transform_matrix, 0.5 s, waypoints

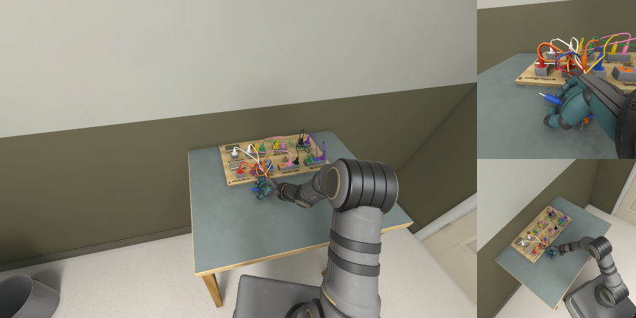R 487 170 0, -12 72 -68, 98 18 1, 12, tips 14 22 90, 14 56 92, 5 36 61. Base. Camera 19 170 655, 69 10 -71, 15 -99 0
matrix: -0.125 0.984 -0.123 0.487 0.671 0.175 0.720 0.170 0.731 0.008 -0.683 0.000; gripper: 0.012; thumb: 0.014 0.022 0.090; index: 0.014 0.056 0.092; middle: 0.005 0.036 0.061
base: 0.000 0.000 0.000

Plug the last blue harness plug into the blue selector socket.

matrix: -0.123 0.984 -0.128 0.487 0.670 0.178 0.721 0.171 0.733 0.003 -0.681 -0.002; gripper: 0.004; thumb: 0.014 0.027 0.090; index: 0.015 0.050 0.091; middle: 0.005 0.037 0.063
